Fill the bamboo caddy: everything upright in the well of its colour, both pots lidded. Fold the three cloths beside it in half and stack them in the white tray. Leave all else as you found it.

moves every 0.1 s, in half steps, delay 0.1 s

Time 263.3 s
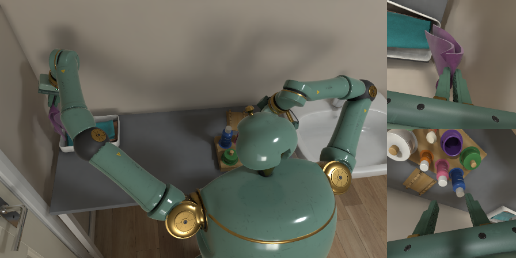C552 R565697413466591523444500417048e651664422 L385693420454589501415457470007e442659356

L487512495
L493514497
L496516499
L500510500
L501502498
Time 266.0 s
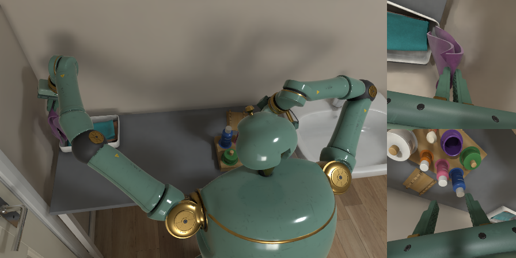C552 R565697413466591523444500417048e651664422 L384699420454589501415456470007e441662355

L522512504500500500500
L524514505498500499500
L524514505
L525512508498500499500
L525514508496500499500
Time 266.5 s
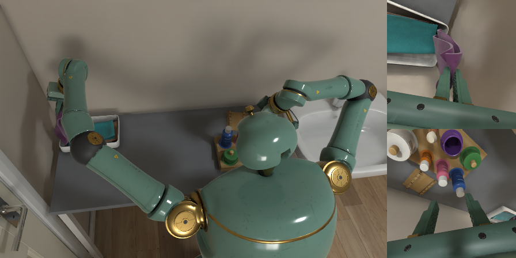C552 R565697413466591523444500417048e651664422 L390702421454589500416456470007e440661354

L526516506
L527516507497500497500
L527514507
L523514507498500499500
L519510506498500499500
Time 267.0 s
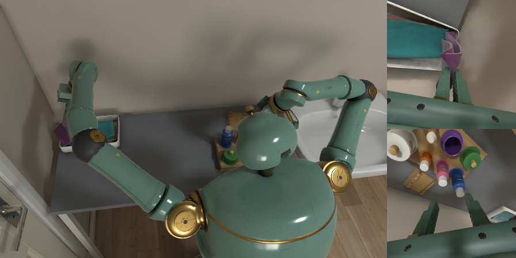C552 R565697413466591523444500417048e651664422 L397707424455589498415456471007e441660355

L512506503498500499500
hold
hold
hold
hold
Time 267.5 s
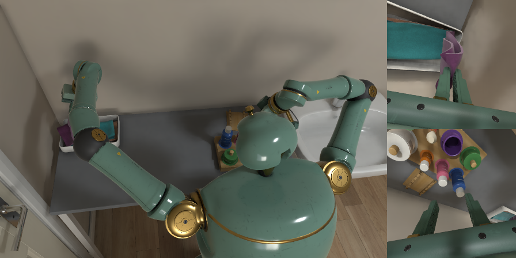C552 R565697413466591523444500417048e651664422 L399708424455589497415456472007e442660356

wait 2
L506506500
L516514504499500497500
L523522507498500495500
L527528509499500493500
L529532507499500493500e498512506
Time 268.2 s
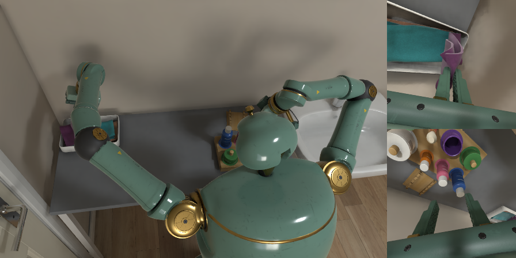C552 R565697413466591523444500417048e651664422 L402712426458590496414458472007e442661357

L531532508499500491500e497514507
L530532510500500489500
L530532510500502489500
L531534508500502489500
L531534508500500489500
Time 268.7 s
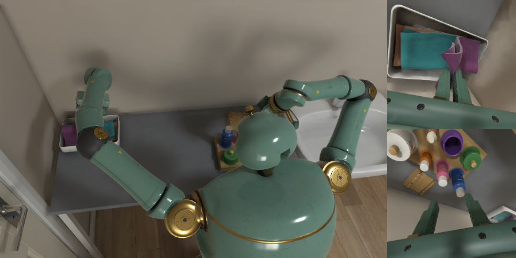C552 R565697413466591523444500417048e651664422 L410721428465594495410465473007e442664359

L531534508501500487500
L529532507501500487500
L526530506501500487500
L522526504501500487500
L518524503501500487500
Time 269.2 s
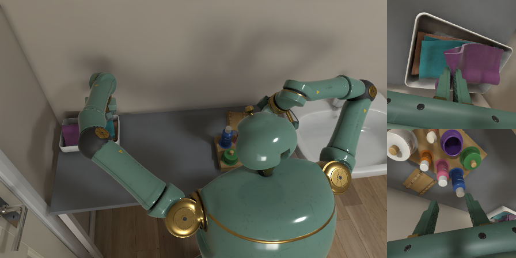C552 R565697413466591523444500417048e651664422 L418730431476597495407475473007e442667362

L518524503503500488500
L517524505503500488500
L517524505503500488500
L514522501502500490500
L513516501502500490500
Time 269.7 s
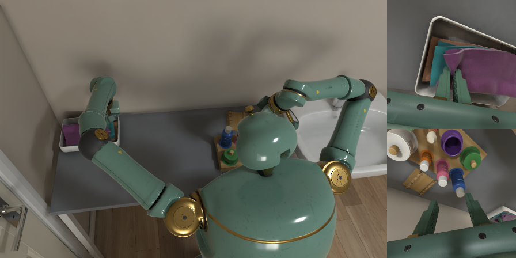C552 R565697413466591523444500417048e651664422 L423737432486599497405486473007e441670363

L508508501
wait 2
L501498498
L501500498
L503504499501500496500
L504506500503500493500
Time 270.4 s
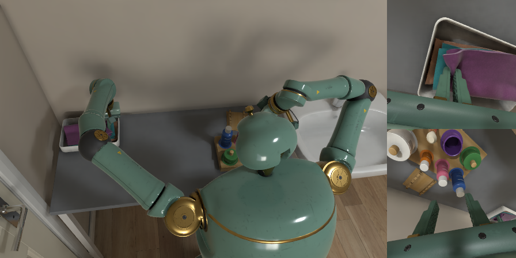C552 R565697413466591523444500417048e651664422 L424739432490599497404489473007e440672363

L506508500504500491500
L506508500501500492500
L504504500500500494500
hold
L501500498
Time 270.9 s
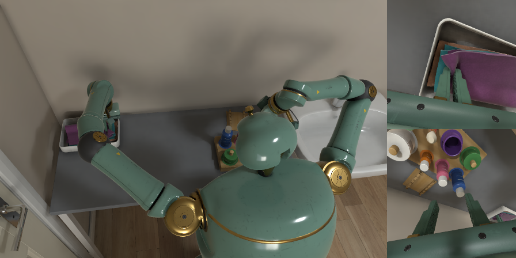C552 R565697413466591523444500417048e651664422 L425741433496600499404496473007e440674363

hold
L501498498500500500506
L496496499
L494496498500500500506
L493496497
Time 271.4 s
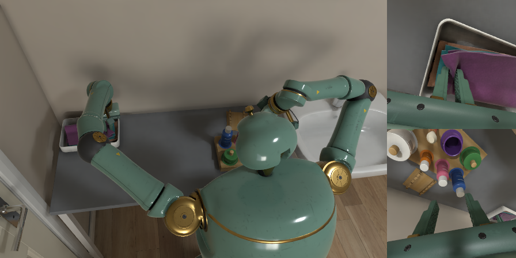C552 R565697413466591523444500417048e651664422 L425741432497600499404497473013e439674362

L493494495
L497488497
L499480497
L501472498
L501468496
